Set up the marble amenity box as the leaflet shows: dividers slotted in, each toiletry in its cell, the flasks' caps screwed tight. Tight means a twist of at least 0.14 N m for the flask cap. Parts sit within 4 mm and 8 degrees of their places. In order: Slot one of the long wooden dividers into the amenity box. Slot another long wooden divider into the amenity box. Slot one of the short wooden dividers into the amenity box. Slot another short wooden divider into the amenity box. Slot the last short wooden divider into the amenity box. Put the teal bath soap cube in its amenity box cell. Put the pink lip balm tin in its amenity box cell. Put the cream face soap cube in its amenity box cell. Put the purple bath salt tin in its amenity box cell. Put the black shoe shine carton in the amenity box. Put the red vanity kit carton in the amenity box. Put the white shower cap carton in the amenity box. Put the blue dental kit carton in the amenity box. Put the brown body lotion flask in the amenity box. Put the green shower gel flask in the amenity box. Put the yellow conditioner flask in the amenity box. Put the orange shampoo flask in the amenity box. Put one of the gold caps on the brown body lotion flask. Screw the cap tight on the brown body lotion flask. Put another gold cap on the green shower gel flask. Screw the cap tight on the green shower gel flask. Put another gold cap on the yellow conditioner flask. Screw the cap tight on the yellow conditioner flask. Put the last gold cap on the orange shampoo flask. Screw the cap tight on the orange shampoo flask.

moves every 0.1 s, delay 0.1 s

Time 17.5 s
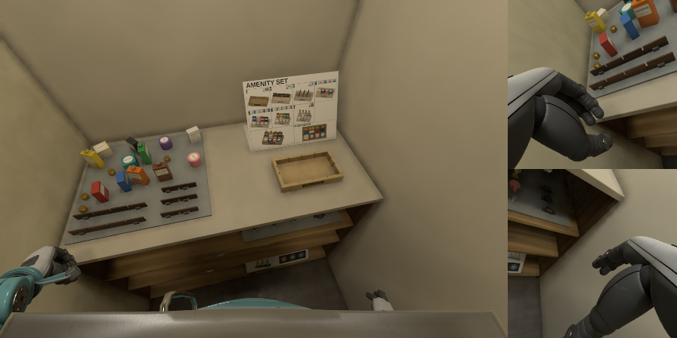C552 R580681265500600500547500588096t515488623i521606624m504606625e615581220 L387640283500600500566500425022t515472624i523435625m507435625e417592196 E500552

B509517423
B509517421
B509517419
B509517418
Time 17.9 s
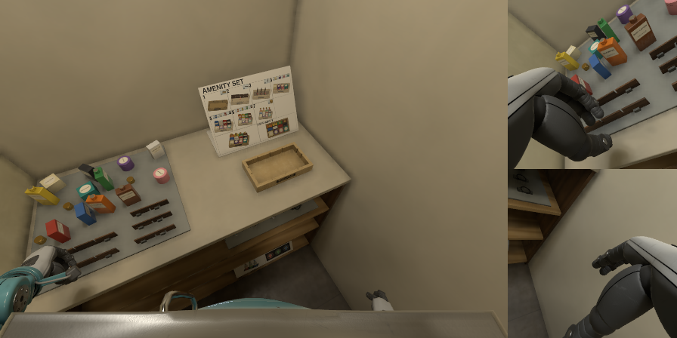C552 R580681265500600500547500588096t515488623i521606624m504606625e615581219 L387640283500600500566500425022t515472624i523435625m507435625e417592196 E500552

B509518419
B509518421
B509517423
B509516426
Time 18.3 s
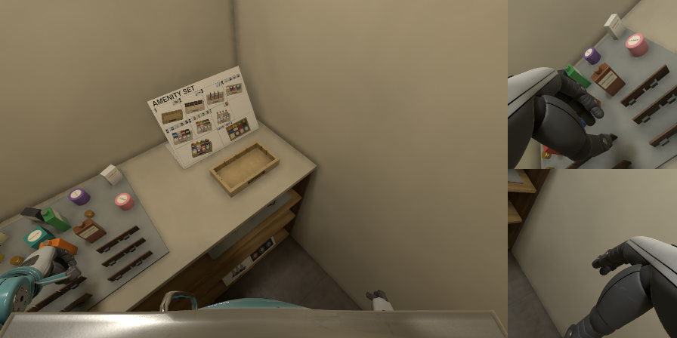C552 R580681265500600500547500588096t515488623i521606624m504606625e615581220 L387640283500600500566500425022t515472624i523435625m507435625e417592196 E500552

B508515431
B507513437
B506512443
B506511449
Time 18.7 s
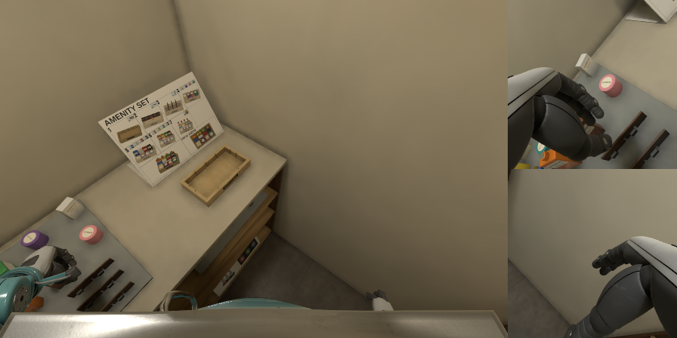C552 R580681264500600500547500588096t515488623i521606624m504606625e616581220 L387640283500600500566500425022t515472624i523435625m507435625e418592195 E500552

B505510457
B504508465
B502506474
B502504483
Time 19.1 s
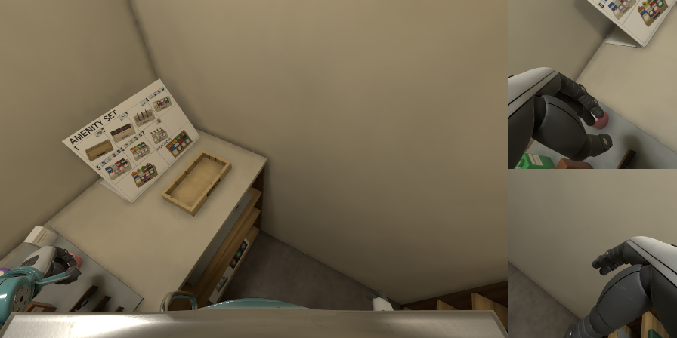C552 R580681264500600500547500588096t515488623i521606624m504606625e616581221 L387640283500600500566500425022t515472624i523435625m507435625e419592194 E500552

B501502492
hold
hold
hold
